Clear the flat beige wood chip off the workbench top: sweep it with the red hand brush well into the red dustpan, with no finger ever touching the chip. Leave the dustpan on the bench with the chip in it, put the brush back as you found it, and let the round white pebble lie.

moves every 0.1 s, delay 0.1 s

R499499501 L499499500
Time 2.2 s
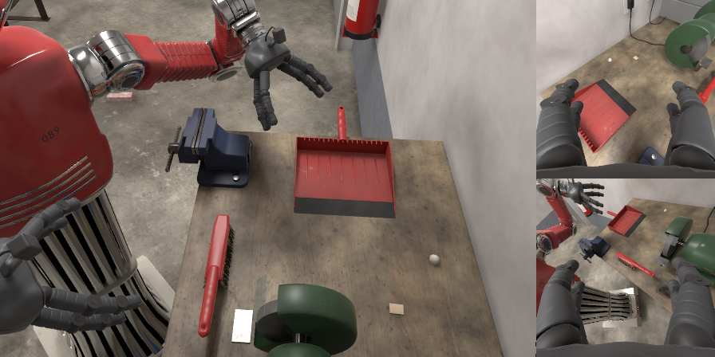C549 R448619322549560564560531426126t518426647i518574647m482574647r482426647e358637285 L517644429555559441424506435126t518574647i518426647m482426647r482574647e470673513

L499500498499498502500t500496500i500504500m500504500r500496500
L500501494497496505500t500493500i500508500m500508500r500492500
L499504487495492510500t500490500i500510500m500510500r500490500
L498506480493488516500t500490500i500510500m500510500r500490500
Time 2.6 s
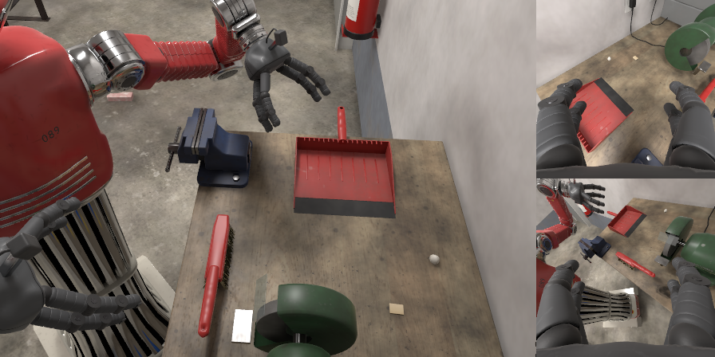C549 R448619322549560564560531426126t518426647i518574647m482574647r482426647e358638285 L517645426554561442428497431116t518566647i518434647m482434647r482566647e472671513

L496507475492485519500t500492500i500510500m500510500r500490500
L495507472491484521500t500494500i500510500m500510500r500490500
R500498500 L492507473492484521500t500495500i500511500m500511500r500489500
L491507475493484520500t500494500i500511500m500511500r500489500
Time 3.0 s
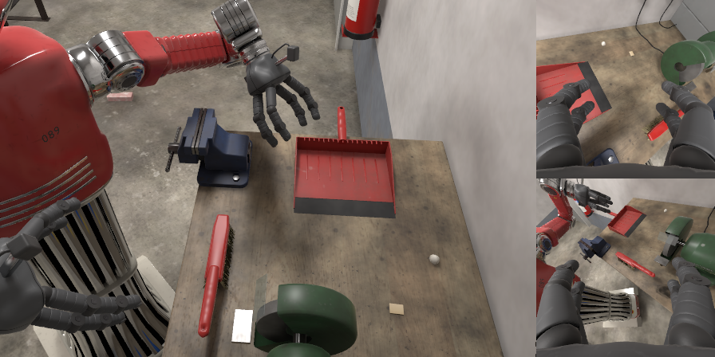C549 R448619322549560564559531426126t518426647i518574647m482574647r482426647e358638285 L515649416548568445448472419096t518557647i518445647m482445647r482555647e479662512

L492505480494487516500t500493500i500511500m500511500r500489500
L493502487496492511500t500492500i500511500m500511500r500489500
L496500493498496506500t500492500i500511500m500511500r500489500
L498500498499498502500t500492500i500511500m500511500r500489500
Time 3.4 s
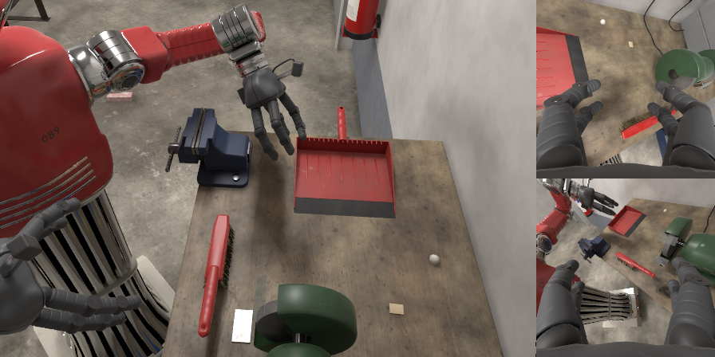C549 R448618322549560564559531426126t518426647i518574647m482574647r482426647e358637285 L512651408542574448470457415071t518547647i518460647m482460647r482540647e487649509

Lt500491500i500511500m500511500r500489500
Lt500492500i500505500m500505500r500495500
Lt500491500i500504500m500504500r500496500
hold
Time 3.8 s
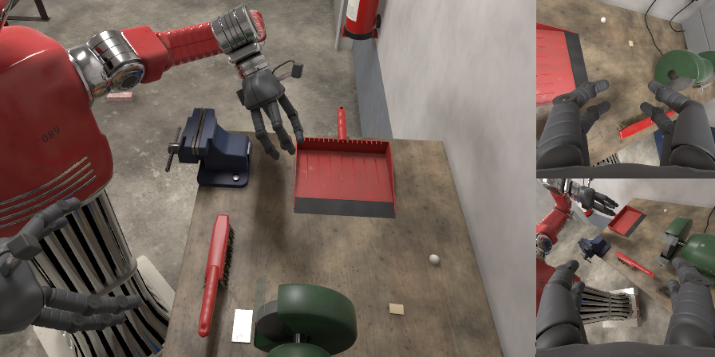C549 R448618322549560564559531426126t518426647i518574647m482574647r482426647e358637285 L512652408542574448470457415051t518536647i518469647m482469647r482531647e487649509

Lt500495500
L499497501t500498499i500502499m500502499r500498499
Lt500493499i500510498m500510498r500490498
Lt500498500i500501500m500501500r500499500
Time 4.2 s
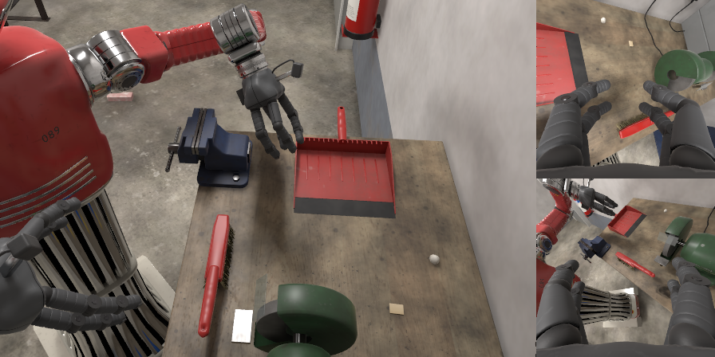C549 R448618322549560564559531426126t518426647i518574647m482574647r482426647e358637285 L512651408542574448470457415041t518530646i518473646m482473646r482527646e487649509

Lt500497500i500503500m500503500r500497500
Lt500501501i500495501m500495501r500505501
hold
Lt500501500
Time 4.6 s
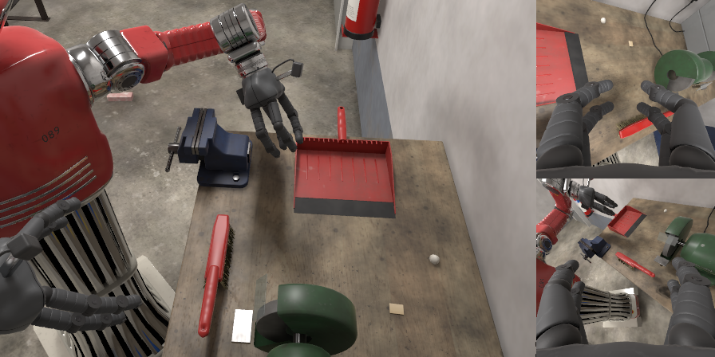C549 R448618322549560564560531426126t518426647i518574647m482574647r482426647e358637285 L512651408542574448470457415039t518529647i518473647m482473647r482527647e487649509

L500499500499499501500
L499500499498499502500
L499502498498498503500
L499503498497497505500
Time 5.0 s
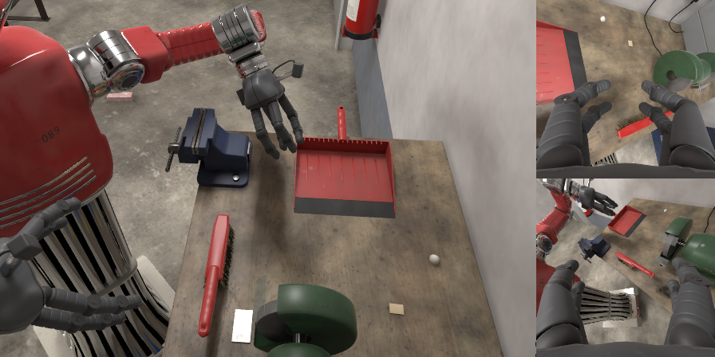C549 R448618322549560564559531426126t518426647i518574647m482574647r482426647e358637285 L512652407541574447473454415042t518529647i518471647m482471647r482529647e487650509

L498503497497496506500e502505496
L498504496497495506500
L498504494496495507500e503506494
L497505494495495509500e502509494
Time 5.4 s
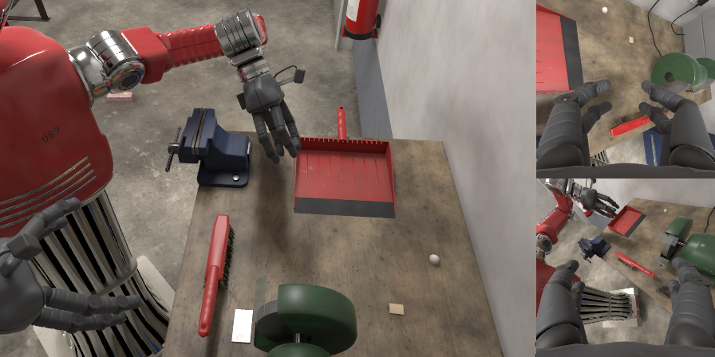C549 R448618322549560564559531426126t518426647i518574647m482574647r482426647e358637285 L511654405538575446484448416042t518529647i518471647m482471647r482529647e487652507

L496506493495494510500e503509493
L495507491495493510500e503508494
L495507490494493511500e502508494
L494507489494493512500e503509492
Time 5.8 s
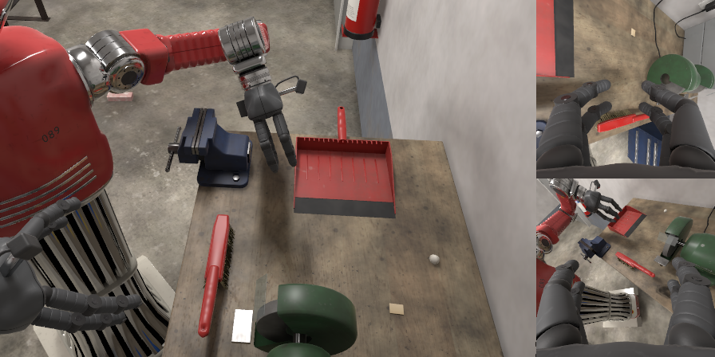C549 R448618322549559564560531426126t518426647i518574647m482574647r482426647e358637285 L509657401531576443501440420042t518529647i518471647m482471647r482529647e489655505

L493507488495492513500e506510488
L493507486495492514500e506509488
L491508484495492514500e506509487
L490507484495492514500e506509486
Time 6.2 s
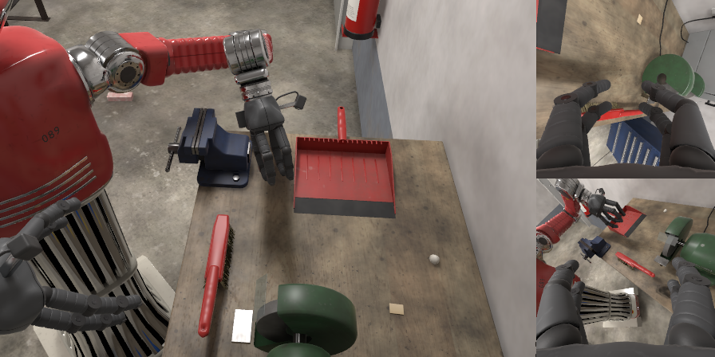C549 R448618322549560564559531426126t518426647i518574647m482574647r482426647e358637285 L507661396524577441520436425042t518529647i518471647m482471647r482529647e491658501

L489506483496492515500e507508486
L488507482496492515500e507507483
L487506481497492515500e508506483
L486506480498492515500
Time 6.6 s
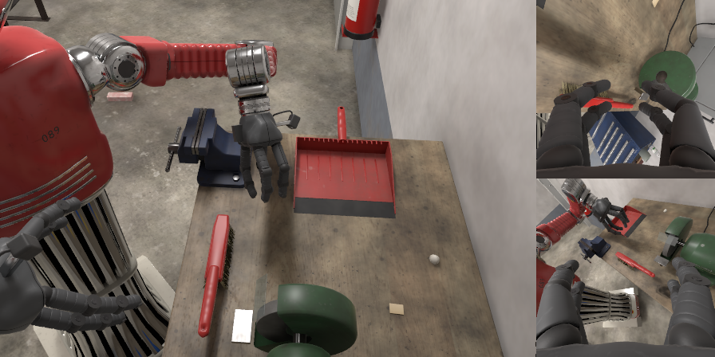C549 R448619322549560564559531426126t518426647i518574647m482574647r482426647e358637285 L501665386513578438546440434042t518529647i518471647m482471647r482529647e495661493

L485505480499492515500
L484505480499492515500e509501481
L484505480500492514500e509499482
R499499501 L483504481501492514500e509498480
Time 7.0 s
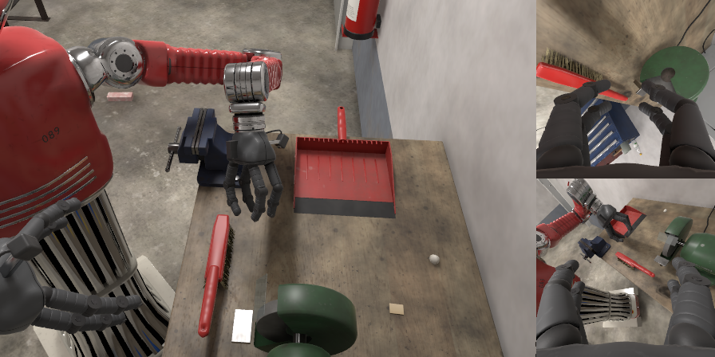C549 R448618322549560564559531426126t518426647i518574647m482574647r482426647e358637285 L494668377503579439566452442042t518529647i518471647m482471647r482529647e499662484

L483504481502492513500e509497480
L483504482502492512500e509494480
L483504484503491511500e509493481
L483504485504491511500e509491481
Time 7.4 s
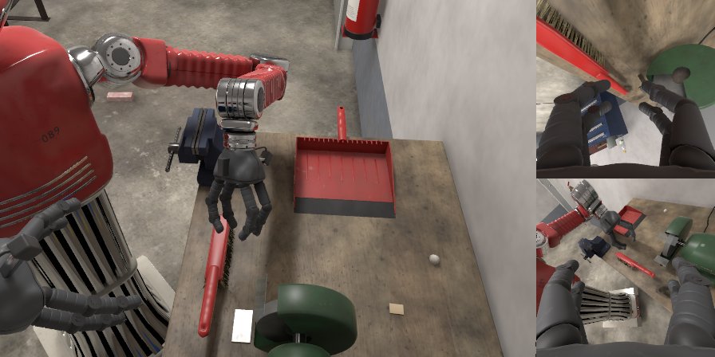C549 R448619322549560564559531426126t518426647i518574647m482574647r482426647e358638285 L488670370497581441578466448042t518529647i518471647m482471647r482529647e502661477

L484503486504492510500e508490482
L486504488504492509500e506489482
L487504489505491508500e507488483
L488504490505491507500e506486483
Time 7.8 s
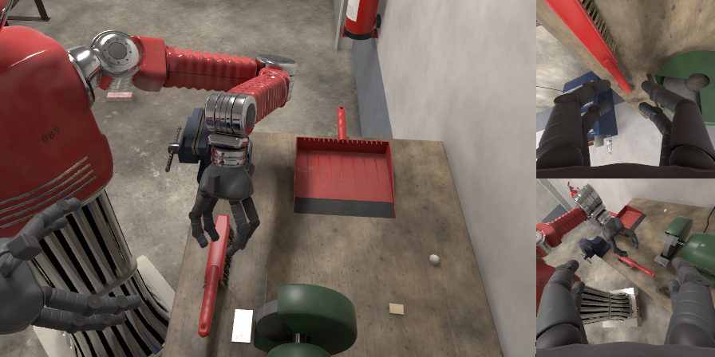C549 R448619322549560564559531426126t518426647i518574647m482574647r482426647e358637285 L481672364492584446589481458042t518529647i518471647m482471647r482529647e506656469

L489504492505492506500e505486484
L491504493505492505500e505486486
L493504495505491504500e504487487
L494503496505491503500e504486489
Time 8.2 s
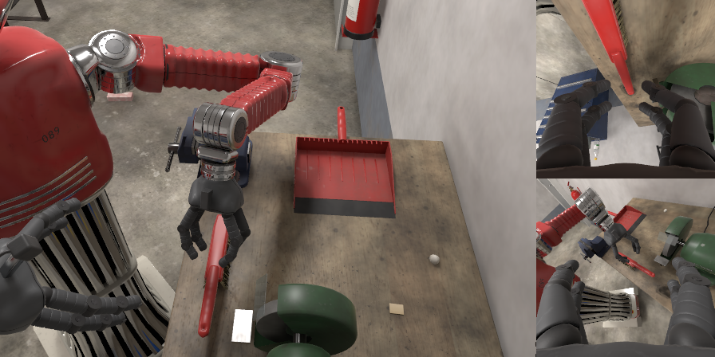C549 R448619322549560564559531426126t518426647i518574647m482574647r482426647e358638285 L477675360492588452595493470042t518529647i518471647m482471647r482529647e509649461

L495503497505492502500e503486488
L496503498505493502500e503487490
L497503498504493502500e502488492
L498502499503493501500e501489492
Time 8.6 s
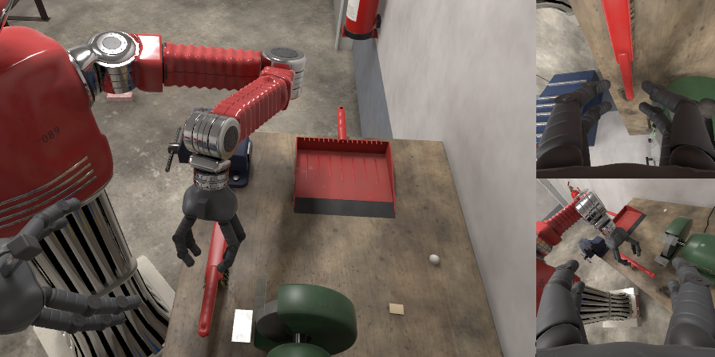C549 R448619322549560564559531426126t518426647i518574647m482574647r482426647e358638285 L475677359494591458598498482042t518529647i518471647m482471647r482529647e510643457

L499501499503494501500e501490493
L499502500503495501500e501491495
L499501500502495501500
L499500500501496500500e500494496
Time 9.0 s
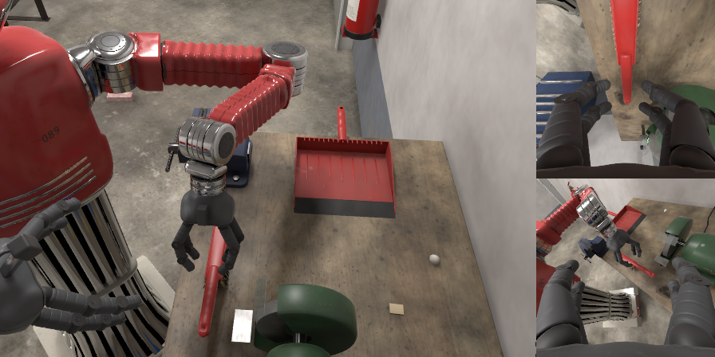C549 R448619322549560564559531426126t518426647i518574647m482574647r482426647e358637285 L475679358496592461599500489042t518529647i518471647m482471647r482529647e511640455

L500500501501498500500e500494498
L500499501501499500500e500496498
L500499501501499500500e500499498
Le500499499
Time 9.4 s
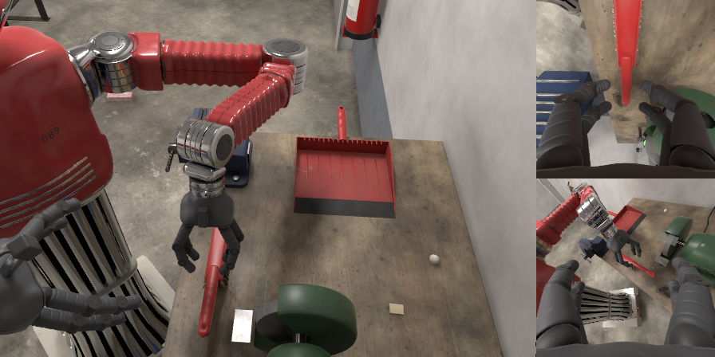C549 R448619322549560564559531426126t518426647i518574647m482574647r482426647e358638285 L476679359497593463600500493042t518529647i518471647m482471647r482529647e511638454

hold
L499499501
hold
hold
L499504498
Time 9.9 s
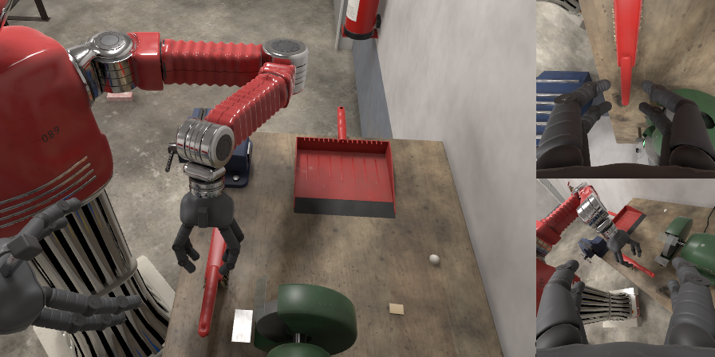C549 R448619322549560564559531426126t518426647i518574647m482574647r482426647e358637285 L476679359497593463600500493042t518529647i518471647m482471647r482529647e511638454

L499511495
L499520491
L499525489
L499524490
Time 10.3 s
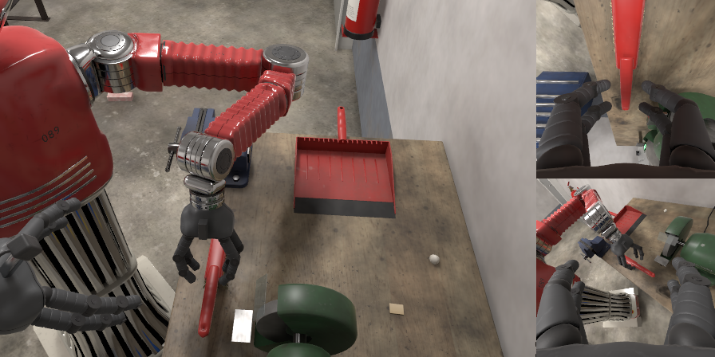C549 R448619322549560564559531426126t518426647i518574647m482574647r482426647e358637285 L475687355497593463600500493042t518529647i518471647m482471647r482529647e511642451

L498520492
L499515494
L499509496
L499504499
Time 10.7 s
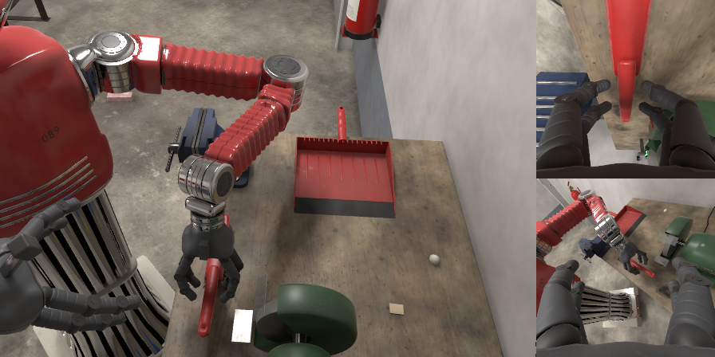C549 R448619322549560564559531426126t518426647i518574647m482574647r482426647e358637285 L475695352497593463600500493042t518529647i518471647m482471647r482529647e510646448

hold
hold
Lt500498500i500502500m500502500r500498500
Lt500495500i500505500m500505500r500495500
Lt500495500i500505500m500505500r500495500
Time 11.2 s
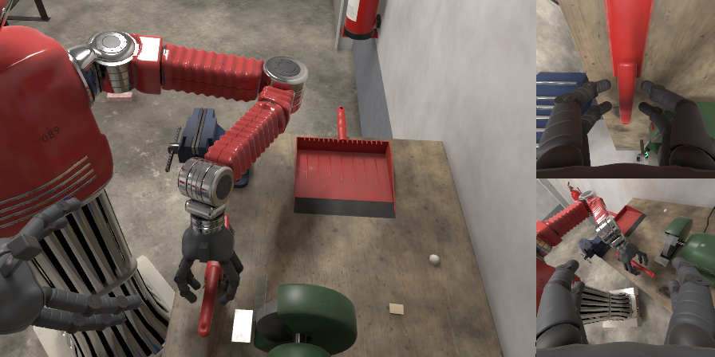C549 R448619322549560564559531426126t518426647i518574647m482574647r482426647e358637285 L475695352497593463600500493038t518527647i518473647m482473647r482527647e510646448

Lt500495500i500505500m500505500r500495500
Lt500495500i500505500m500505500r500495500
Lt500495500i500505500m500505500r500495500
Lt500495500i500505500m500505500r500495500
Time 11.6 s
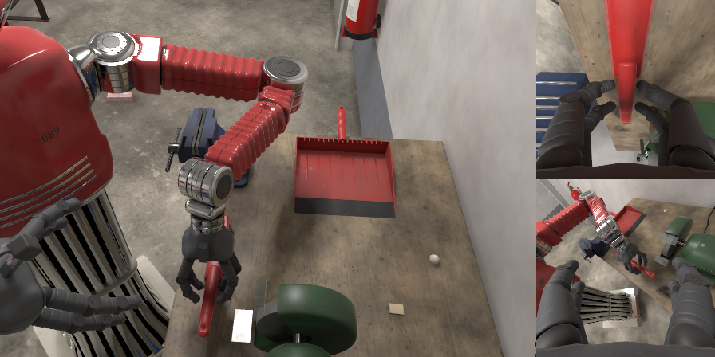C549 R448619322549560564559531426126t518426647i518574647m482574647r482426647e358637285 L475695352497593463600500493025t518521647i518479647m482479647r482521647e510646448

Lt500495500i500505500m500505500r500495500
Lt500495500i500505500m500505500r500495500
Lt500500499i500502500m500501500r500494500
Lt500489495i500517493m500517493r500484493
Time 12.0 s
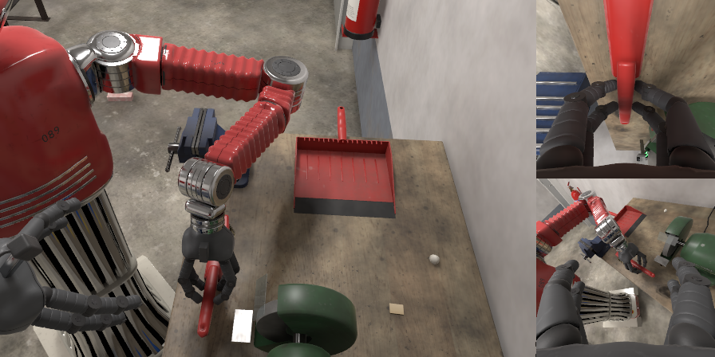C549 R448619322549560564559531426126t518426647i518574647m482574647r482426647e358637285 L475695352497593463600500493019t518518647i518482647m482482647r482517647e510646448

Lt500477489i500532483m500532483r500469483
Lt500469483i500542472m500543472r500459472
Lt500471484m500542473r500460474
Li500541474
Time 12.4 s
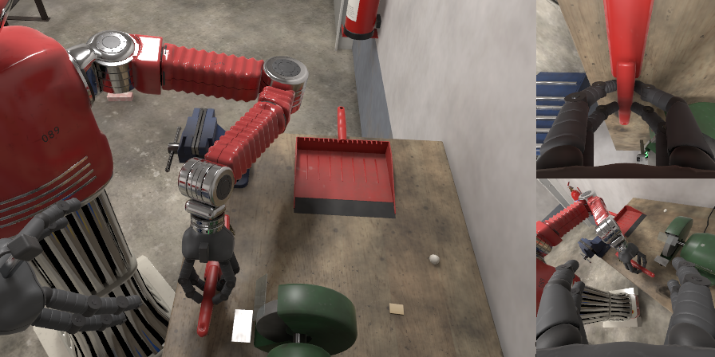C549 R448619322549560564559531426126t518426647i518574647m482574647r482426647e358637285 L475695352497593463600500493015t518515646i518484646m482484646r482515646e510646448

Lm500541474
hold
L500497500
L500493500
L499487501
L501480502499503499500
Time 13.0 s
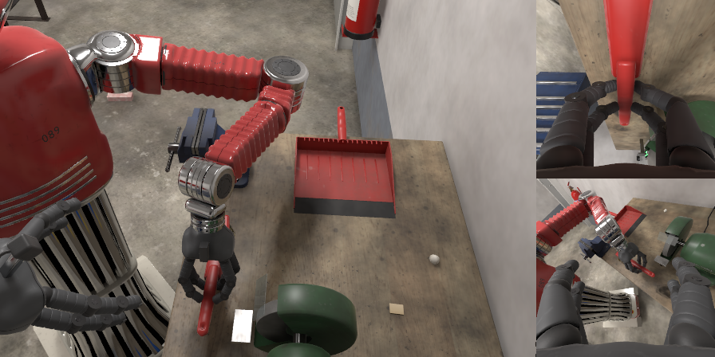C549 R448619322549560564559531426126t518426647i518574647m482574647r482426647e358637285 L475693352497593463600500493015t518515646i518484646m482484646r482515646e510645448

L504477502499507498500
L507482502500512497500e502488505
L510491502500515497500
L512496502499517496500
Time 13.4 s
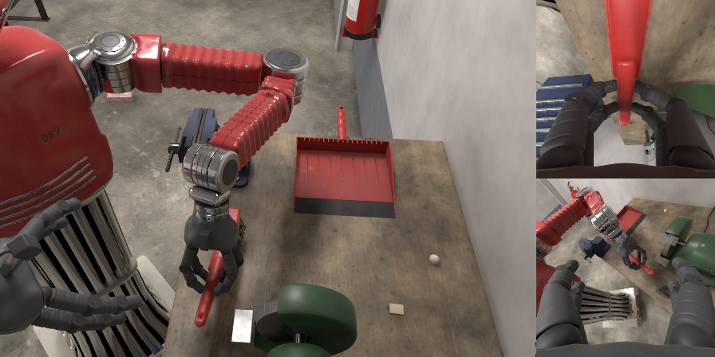C549 R448619322549560564559531426126t518426647i518574647m482574647r482426647e358638285 L477687352495592462598497480015t518515646i518484646m482484646r482515646e511642450

L513497503499518496500
L513496503499518496500
L513496503499518496500
L515496503499518496500
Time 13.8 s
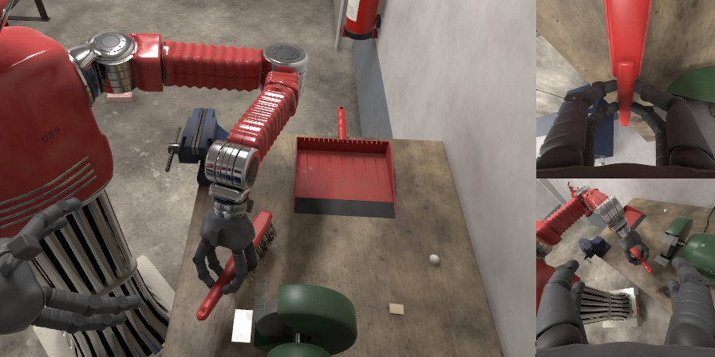C549 R448619322549559564559531426126t518426647i518574647m482574647r482426647e358638285 L484686353489592462587490452015t518515646i518484646m482484646r482515646e511641454

L516496503498518496500
L516496503498518497500
L517496503498518497500
L519496503497518496500
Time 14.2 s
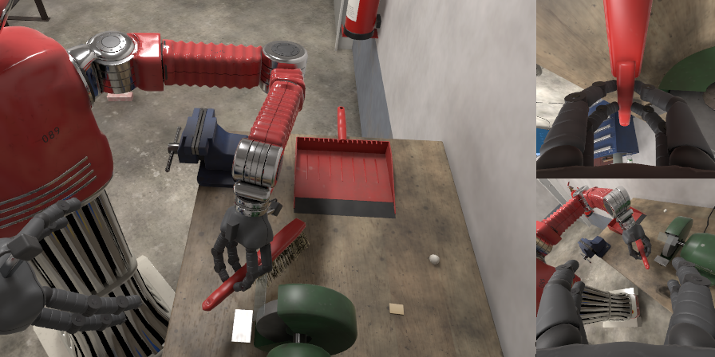C549 R448619322549560564559531426126t518426647i518574647m482574647r482426647e358638285 L490685354483591462573486433015t518515646i518484646m482484646r482515646e511641457

L521496503497518496500
L523496503497518497500
L525496502497518498500
L528497501497518497500
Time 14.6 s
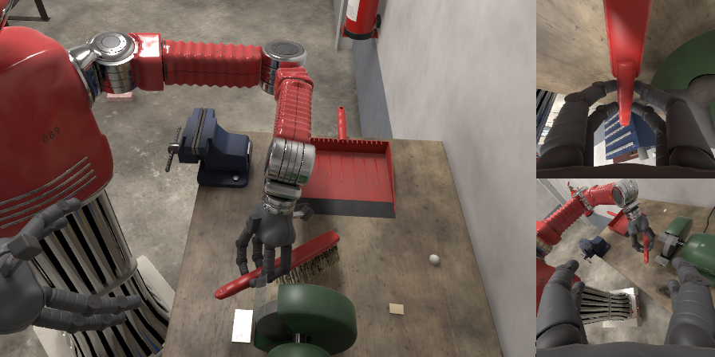C549 R448619322549560564559531426126t518426647i518574647m482574647r482426647e358638285 L501684355476590463549479415015t518515646i518484646m482484646r482515646e510642458

L529497499497517497500
L532497498496518498500
L534498496496518498500
L535499495496518498500
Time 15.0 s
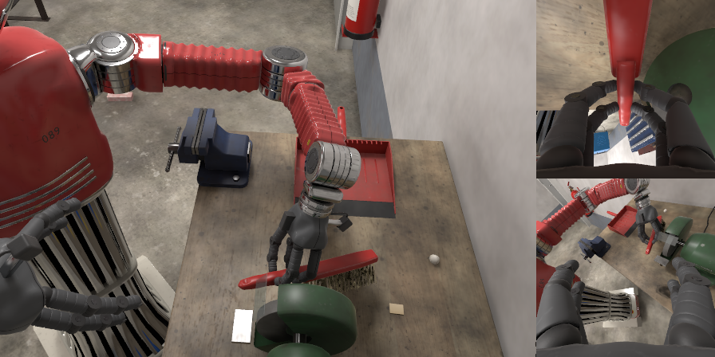C549 R448619322549560564559531426126t518426647i518574647m482574647r482426647e358638285 L515684354468588466525473407015t518515646i518484646m482484646r482515646e511643452

L534499493495518498500
L531501492496516498500
L528503491496514498500
L517508492497509498500
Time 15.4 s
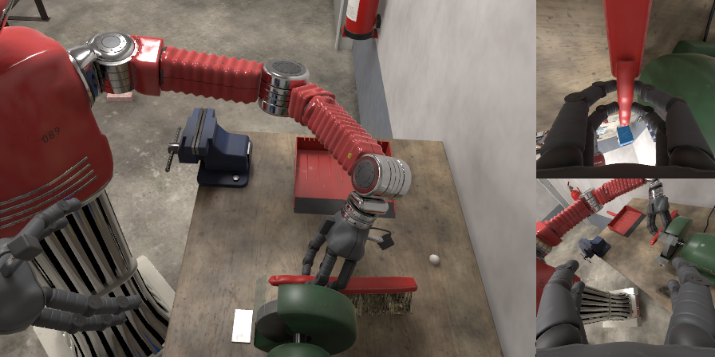C549 R448619322549560564559531426126t518426647i518574647m482574647r482426647e358638285 L529685351460586469502467406015t518515646i518484646m482484646r482515646e510643439

L507512494499504499500
L501508498
hold
L500498501500500498500
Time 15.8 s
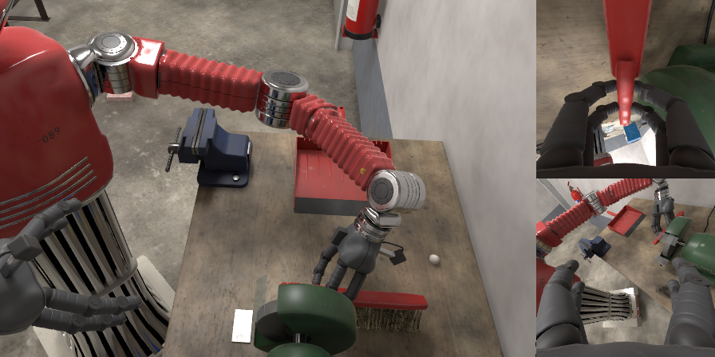C549 R448619322549560564559531426126t518426647i518574647m482574647r482426647e358638285 L530689349459586470498466406015t518515646i518484646m482484646r482515646e509644435

hold
L499499500499500499500
L500504499499500500500
L502509499500501502500
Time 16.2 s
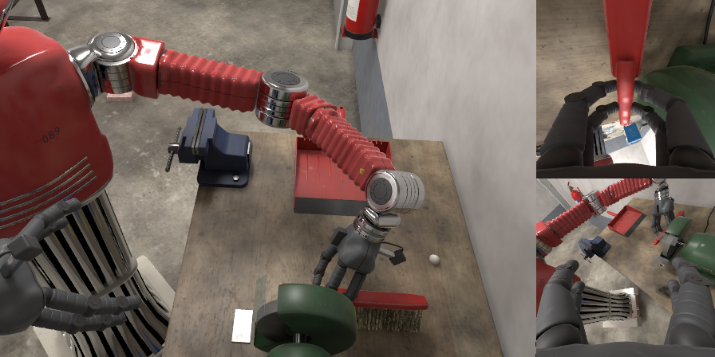C549 R448619322549560564559531426126t518426647i518574647m482574647r482426647e358638285 L531690349459586469498466406015t518515646i518484646m482484646r482515646e509645435

L502512498501501502500
L501511499501501501500
L500506507502500500500
L499501516503500500500
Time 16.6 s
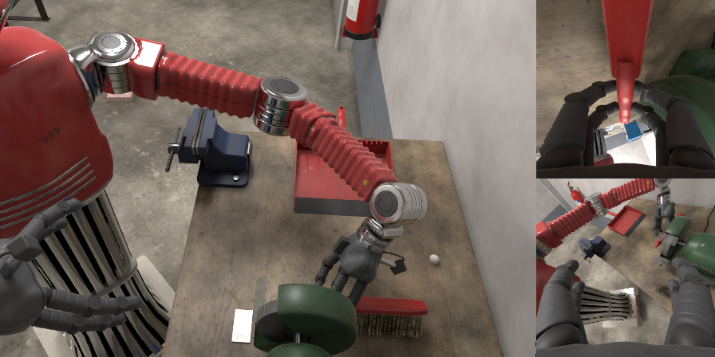C549 R448619322549559564559531426126t518426647i518574647m482574647r482426647e358638285 L531695349457586471498467406015t518515645i518484646m482484646r482515646e509647433

L498499526505500500500
L497498534508500500500e505495523
L497498538509501501500e503494525
L497498539509501501500e502495525
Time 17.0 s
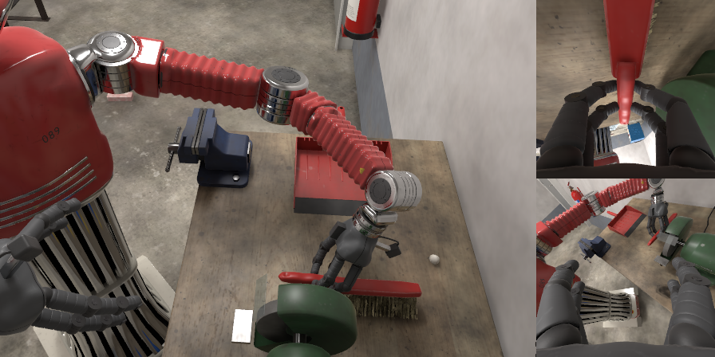C549 R448619322549559564560531426126t518426647i518574647m482574647r482426647e358638285 L531695360458588479497475403015t518515645i518484646m482484646r482515646e510646440

L497499539509500501500
L497499538509500500500
L497499539509500500500
L498499538509500501500
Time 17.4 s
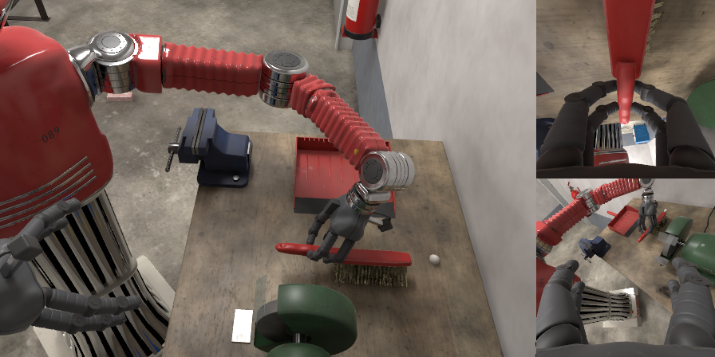C549 R448619322549559564560531426126t518426647i518574647m482574647r482426647e358638285 L529695379458591492496489401015t518515645i518484646m482484646r482515646e511643454

L498499538508501501500
L498500539508501501500
L498500538505501501500
L499499535
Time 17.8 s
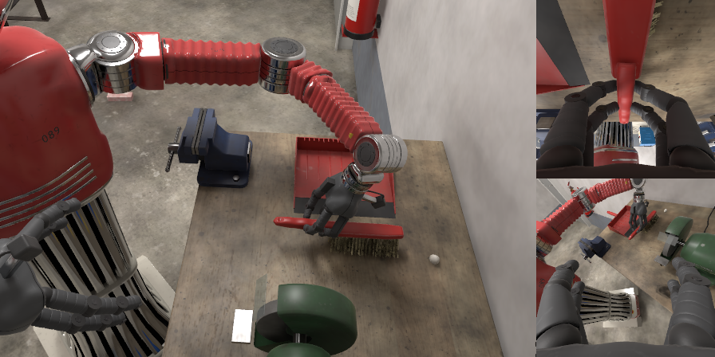C549 R448619322549559564560531426126t518426647i518574647m482574647r482426647e358638285 L529695393459591501495498400015t518515645i518484646m482484646r482515646e510642462

L500499529501501501500
L500497521
L499487512
L499476505
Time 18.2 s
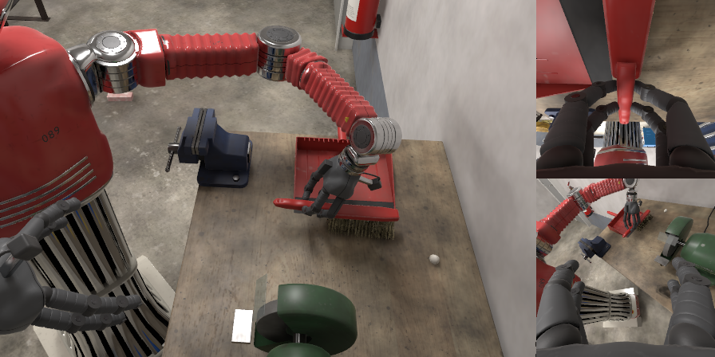C549 R448619322549560564559531426126t518426647i518574647m482574647r482426647e358638285 L528693405459591502493499400015t518515645i518484646m482484646r482515646e508641473

L500472503
L500475502
L500484502
hold
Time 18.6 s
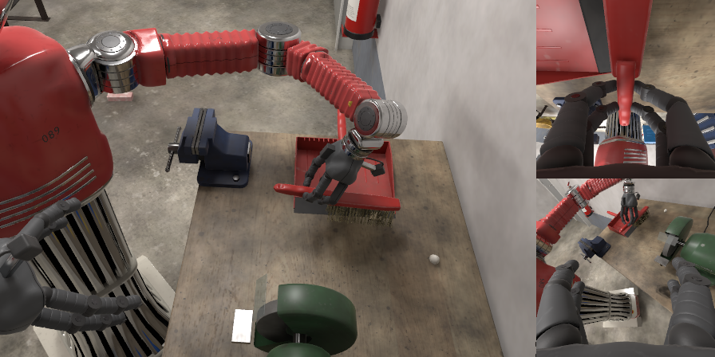C549 R448619322549560564560531426126t518426647i518574647m482574647r482426647e358638285 L529684406458591502493499400015t518515645i518484646m482484646r482515646e508638473

hold
hold
L498499500498500499500
L496501501495500499500
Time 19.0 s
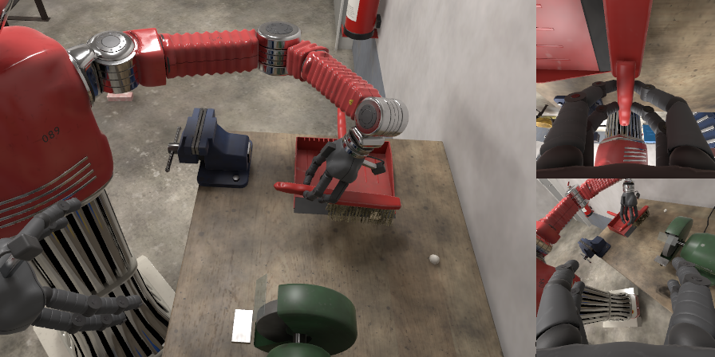C549 R448619322549560564559531426126t518426647i518574647m482574647r482426647e358638285 L528684406458591501494499400015t518515645i518484646m482484646r482515646e508638473

L494503502491500499500
L493506502488500499500
L494512503489500499500
L495518502491499499500
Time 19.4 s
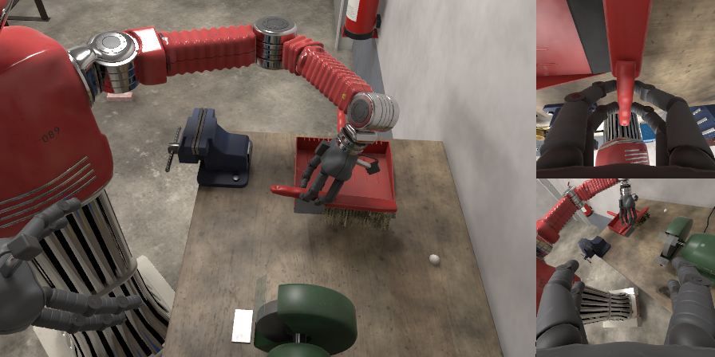C549 R448619322549560564560531426126t518426647i518574647m482574647r482426647e358638285 L526688406458590488493484402015t518515645i518484646m482484646r482515646e505639481

L498517501495499499500
L499514502
L500507508
L500501517
